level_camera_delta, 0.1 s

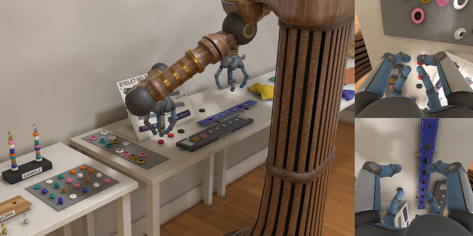R 309 804 2477, 0 100 0, 3 0 -100, 96, tips 0 -58 179, 58 0 178, 0 58 178, -58 0 178. L -68 855 1947, 1 100 0, -99 1 -17, 30, tips 0 25 179, 25 0 179, 0 -25 179, -25 0 179. Base. Camera 942, 0 38 93, 100 -1 0

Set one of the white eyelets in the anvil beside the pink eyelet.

R500500500500500500499t500500500m500500500r500500500 L450500488500497501501t500500500i501500500m500500500r500500500 B500500500
